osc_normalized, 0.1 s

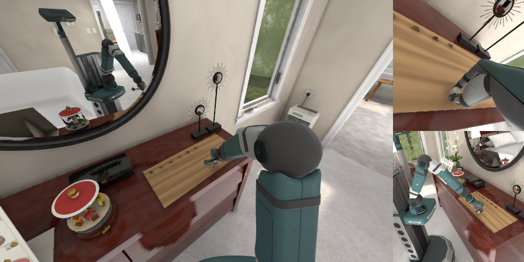R 568 77 34, 1 0 -100, 99 11 1, 2, tips 15 33 125, 16 57 126, 6 44 68. Base. Camera 27 173 675, 80 0 -60, 0 -100 0

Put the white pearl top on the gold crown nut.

[-0.058, 0.118, 0.066, -0.001, -0.002, 0.064, 1.00, 0.000, 0.000, 0.000, 0.000, 0.000, 0.000, 0.000, 0.000, 0.000, 0.000, 0.000, 0.000]
